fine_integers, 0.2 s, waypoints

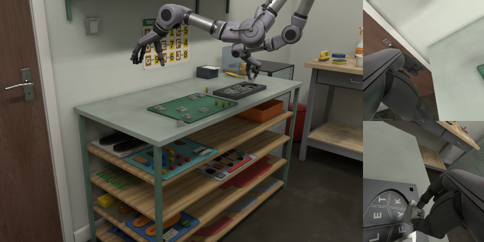R 362 -362 937, 0 -1 -100, -77 -63 1, 8, tips 15 31 124, 22 62 126, 5 45 62, -12 43 56, -28 40 51. L 592 425 1133, 0 0 -100, -100 0 0, 96, tips 15 12 123, 26 -105 124, 5 -106 125, -16 -106 122, -40 -102 103. Base. Camera -161 1601 1389, 43 -83 -35, -89 -46 1
36218,-36180,93745,28315,-13431,64,808,1500,3069,12443,2180,6222,12555,500,4533,6233,-1179,4297,5553,-2781,4046,5077,59245,42465,113279,22210,-22213,2,9600,1505,1200,12308,2592,-10543,12444,500,-10620,12530,-1612,-10634,12168,-3972,-10203,10318,0,0,0

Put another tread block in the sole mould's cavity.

35392,-41111,92745,30100,-8313,73,0,1697,4077,12166,2073,5274,12240,500,4444,6309,-1158,4218,5550,-2750,4012,5108,59250,42465,113285,22210,-22219,-5,9600,1500,1194,12310,2592,-10540,12445,500,-10616,12531,-1612,-10633,12168,-3972,-10201,10319,2,29,2
